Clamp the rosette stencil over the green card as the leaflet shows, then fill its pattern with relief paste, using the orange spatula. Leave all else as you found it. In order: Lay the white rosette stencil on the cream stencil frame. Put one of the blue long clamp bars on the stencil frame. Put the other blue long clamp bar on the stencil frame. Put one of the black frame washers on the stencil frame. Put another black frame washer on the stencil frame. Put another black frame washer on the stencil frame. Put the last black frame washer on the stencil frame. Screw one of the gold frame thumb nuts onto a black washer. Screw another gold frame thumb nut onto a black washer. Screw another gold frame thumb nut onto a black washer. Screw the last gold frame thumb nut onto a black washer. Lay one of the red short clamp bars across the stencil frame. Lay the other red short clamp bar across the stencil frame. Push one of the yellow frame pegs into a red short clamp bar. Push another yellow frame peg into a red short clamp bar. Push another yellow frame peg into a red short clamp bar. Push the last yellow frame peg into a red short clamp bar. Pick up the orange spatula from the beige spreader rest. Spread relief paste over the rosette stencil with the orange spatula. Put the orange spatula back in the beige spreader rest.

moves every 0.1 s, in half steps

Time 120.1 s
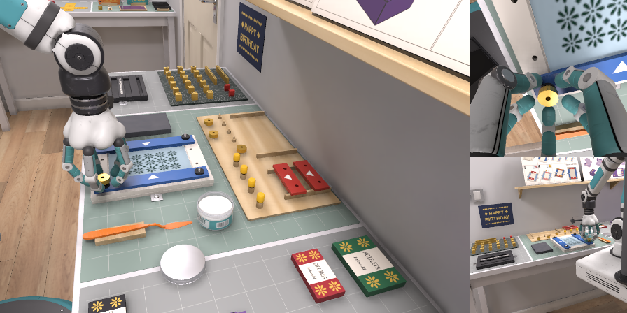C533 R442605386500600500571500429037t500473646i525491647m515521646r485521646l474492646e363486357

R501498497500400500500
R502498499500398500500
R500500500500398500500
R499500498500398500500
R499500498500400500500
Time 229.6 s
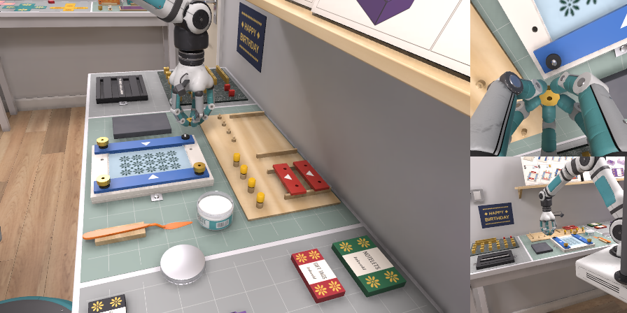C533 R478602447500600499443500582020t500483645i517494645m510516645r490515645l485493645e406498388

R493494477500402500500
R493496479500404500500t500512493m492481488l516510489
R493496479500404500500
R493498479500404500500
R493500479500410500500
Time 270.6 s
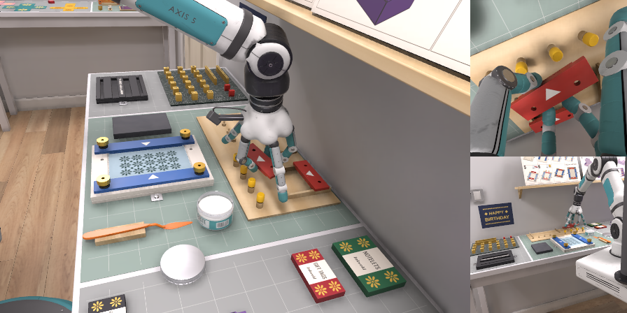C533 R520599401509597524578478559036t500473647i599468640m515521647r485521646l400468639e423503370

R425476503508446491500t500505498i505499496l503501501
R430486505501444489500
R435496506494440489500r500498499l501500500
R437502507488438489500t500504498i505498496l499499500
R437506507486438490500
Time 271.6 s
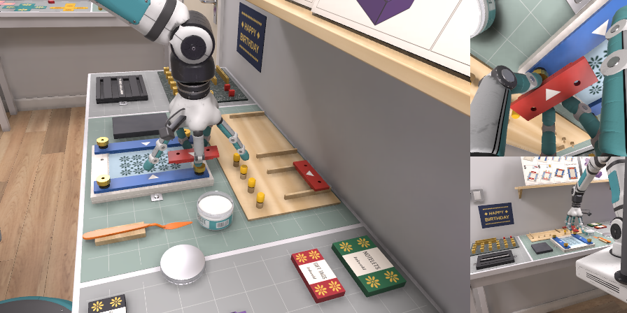C533 R485599405501599515472486595036t500473647i601467639m515521647r485521646l401468640e399490368

R437506507491438497500
R437506507491436497500
R439506507491436499500
R437504507492436501500
R437504505494436500500
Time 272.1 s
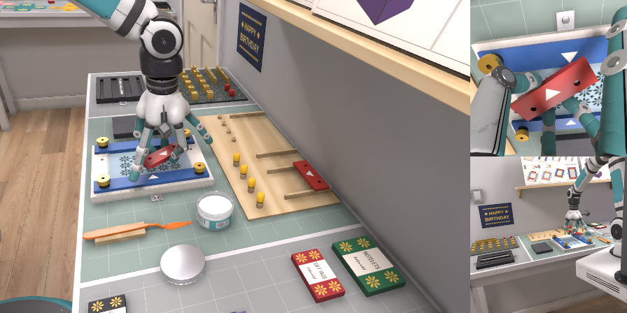C533 R467602407497600506422494562036t500473647i601467639m515521647r485521646l401468640e390488368

R434504504494436502500
R431502501496436501500
R426500498498436501500
R423498495500434500500
R422496493500436500500
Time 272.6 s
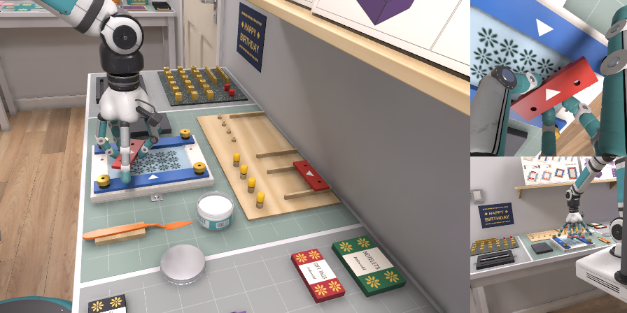C533 R447602407496600500400496504036t500473647i601467639m515521647r485521646l401468640e377486364

R427500494500442500500
R437506495501448502500
R455512496501462502500
R472516496501476502500
R487516498501488502500
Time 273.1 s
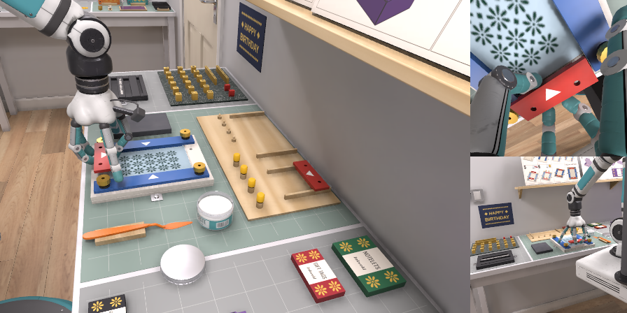C533 R434605406495600499406495467036t500473647i601467639m515521647r485521646l401468640e368485358

R497512497
R501506497
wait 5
R501498497
hold
hold
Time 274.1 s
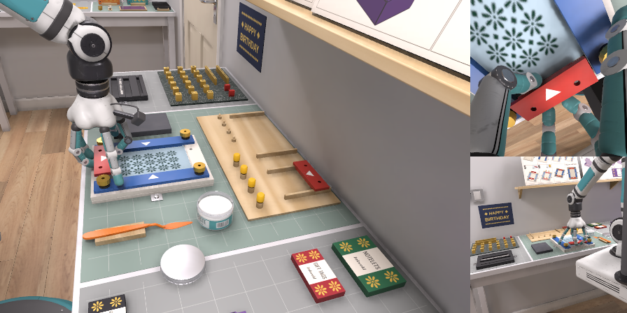C533 R434607406495600499406495467036t500473647i601467639m515521647r485521646l401468640e369485359

R502500499
hold
Rt500505498m501497499r499498500l499500499
R499500498496500501500
R499502498492500501500
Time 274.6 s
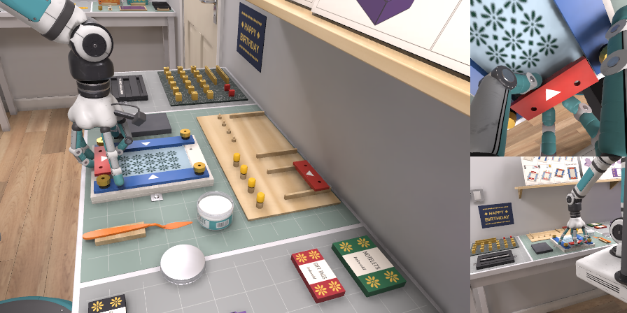C533 R434607406495600497406494467037t500473647i601467639m516521646r485521647l401468640e370485359

R502504499
R500508500498500501500
R499508498
R499506498
hold
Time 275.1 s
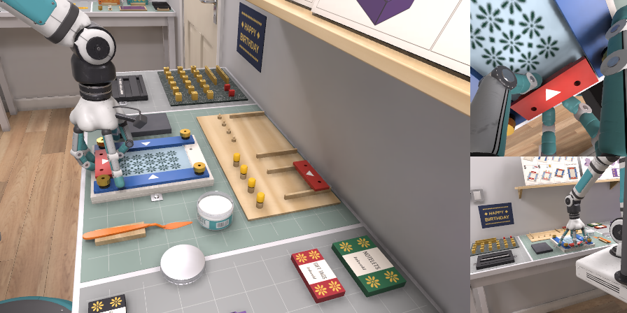C533 R434609406494600495406493467037t500473647i601467639m516521646r485521647l400468639e372485361

R499500498
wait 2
R501498497501500504500
hold
Rm498497499r502497499
R499498498501502502500
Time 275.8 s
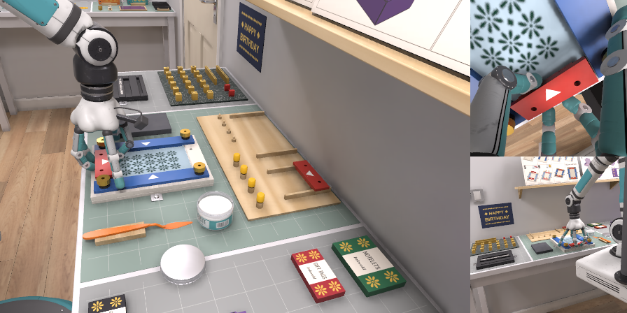C533 R434609406493600495406492467037t500473647i601467639m515521646r485521647l400468639e373485361

hold
hold
Ri504499497
Rt500502499m500499499r500499499l497499498
Rt500498500i509497492m502502500r498502500l491497494
Rt500496500i507497494m503504500r496504500l488496491
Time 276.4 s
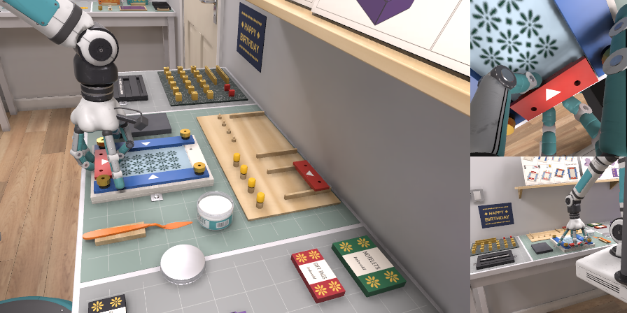C533 R434609406492600495406491468039t500472647i605466636m516522647r485522647l394465635e373485362

Rt500496500m503504500r496504500l490497492
Rt500497500i504499497
Ri504499497
R499494498i504499497
R501488497i504499496
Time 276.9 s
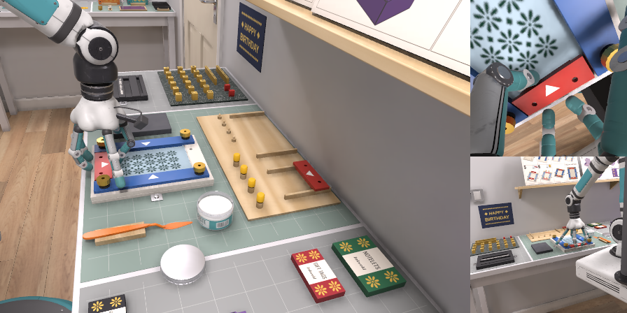C533 R434608406492600495406491468047t500468646i610464632m518526646r481526647l387463629e373485361

R508482498499506498500
R520476498499516498500
R541474497501532496500
R562478497499550492500
R583486497499568490500
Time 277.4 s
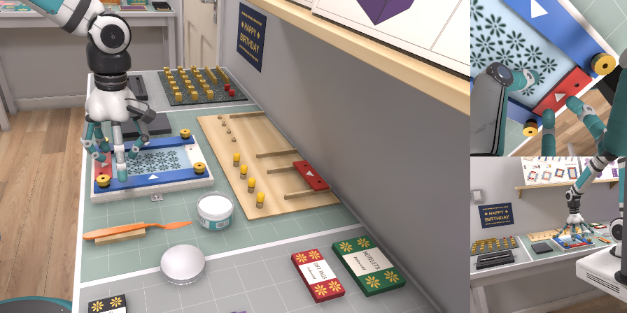C533 R445602406496600497400496499047t500468646i612464629m518526647r481526647l387463629e374485362

R597492496501578489500
R602494497503582489500
R600492498506584486500
R597492496508586487500
R594492498513586488500
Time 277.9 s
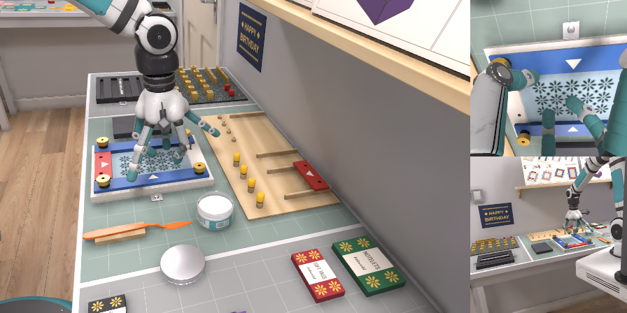C533 R473601405505600502430502571047t500468646i613464629m518526647r481526647l387463629e388487368

R592494500517586488500
R589494501520588490500
R588494499522588491500
R588494499525586492500
R588494499528584495500
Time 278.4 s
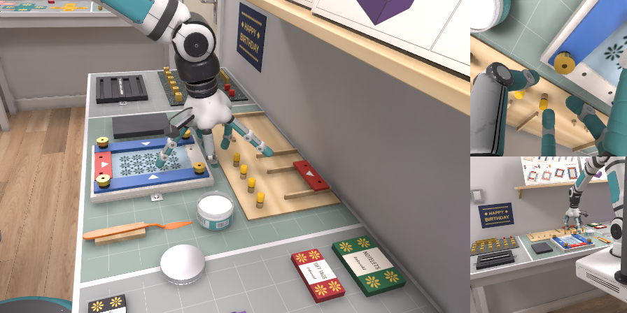C533 R499599406519597513505486599047t500468646i613464629m518526647r481526647l387463629e400491370

R588494499530584497500
R590498499527580500500
R590502499524574503500
R594508500517566507500
R597514501512558511500
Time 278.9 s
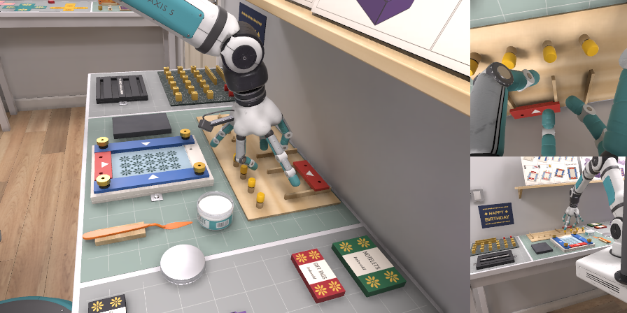C533 R525600407526595516568470567047t500468646i613464629m518526647r481526647l387463629e416499372

R599520500506552513500
R596522499500548513500
R584522501499542511500
R568518502500534506500
R546510500499522504500
